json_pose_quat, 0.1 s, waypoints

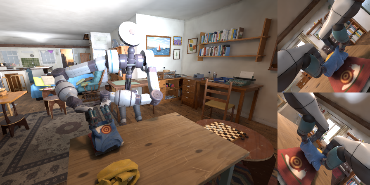R 619 -403 893, 60 18 -78, 59 55 59, 1, tips 26 51 151, 30 74 155, 6 69 154. L 586 -299 894, 61 19 -77, -80 15 -59, 1, tips 20 -49 152, 25 -72 154, 6 -70 154. Base. Camera 1388 -336 1308, -92 30 -27, 31 95 -2
{"right": {"position": [0.619, -0.403, 0.893], "rotation": [0.245, 0.417, 0.845, 0.228], "gripper": 0.001, "thumb": [0.026, 0.051, 0.151], "index": [0.030, 0.074, 0.155], "middle": [0.006, 0.069, 0.154]}, "left": {"position": [0.586, -0.299, 0.894], "rotation": [0.304, -0.637, 0.693, -0.145], "gripper": 0.001, "thumb": [0.020, -0.049, 0.152], "index": [0.025, -0.072, 0.154], "middle": [0.006, -0.070, 0.154]}, "base": [0.000, 0.000, 0.000]}

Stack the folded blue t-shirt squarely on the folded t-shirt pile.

{"right": {"position": [0.601, -0.408, 0.878], "rotation": [0.244, 0.418, 0.845, 0.228], "gripper": 0.000, "thumb": [0.026, 0.079, 0.137], "index": [0.029, 0.048, 0.144], "middle": [0.007, 0.059, 0.149]}, "left": {"position": [0.569, -0.304, 0.879], "rotation": [0.298, -0.639, 0.694, -0.145], "gripper": 0.000, "thumb": [0.026, -0.080, 0.138], "index": [0.029, -0.048, 0.144], "middle": [0.006, -0.059, 0.149]}}
